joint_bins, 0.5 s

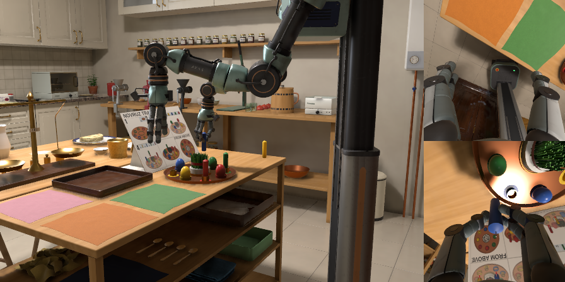R joints 6 32 69 29 -71 -60, 450 -509 896, 11 -9 -99, 65 76 0, 13, tips 0 -15 145, 12 15 146, -12 14 147. L joints 19 -10 89 -10 -108 90, 512 175 1028, 0 0 -100, 0 -100 0, 126, tips 0 75 145, 12 -74 147, -12 -74 147. Torso joints 936. Base. Camera 246 1375 1226, 9 -98 -18, -100 -9 0

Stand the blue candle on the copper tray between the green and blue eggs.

158 101 82 102 148 115 1 128 128 128 128 128 128 128 128 128 128 128 129 128 128 128 255 128 128 128 128 128 128 128 128 128 128 128 128 128
